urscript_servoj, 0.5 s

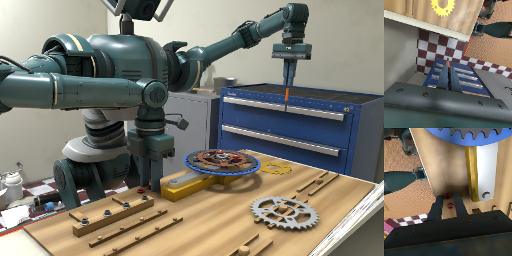R joints 87 53 -93 129 -96 87 -14, 345 -182 20, 0 0 -100, 100 -1 0, 27. L joints 145 62 -126 101 116 -99 125, 408 346 233, 0 0 -100, -100 -3 0, 4. Torso joints 315. Base. Camera 875 -647 321, -64 73 -23, 75 67 4
servoj([1.5158, 0.9331, -1.6316, 2.2499, -1.6676, 1.5118, -0.2433]) # right
rq_move(193) # right
servoj([2.5231, 1.0777, -2.2003, 1.7663, 2.0187, -1.7319, 2.1836]) # left
rq_move(246) # left
set_torso([0.315])
set_base([0.000, 0.000, 0.0000])

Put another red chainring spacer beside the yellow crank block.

servoj([1.5731, 0.9330, -1.5790, 2.2540, -1.5787, 1.5672, -0.2430]) # right
rq_move(254) # left
set_base([0.000, 0.000, 0.0001])
